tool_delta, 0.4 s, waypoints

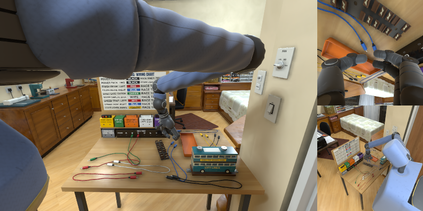R 78 494 835, 29 93 20, -58 0 82, 14, tips 0 -19 159, 15 17 160, -15 17 161. Base. Camera 556, -1 31 95, 100 2 0

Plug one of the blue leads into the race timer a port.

R498505508498507493499t500500501i500500500m500500500 B500500500
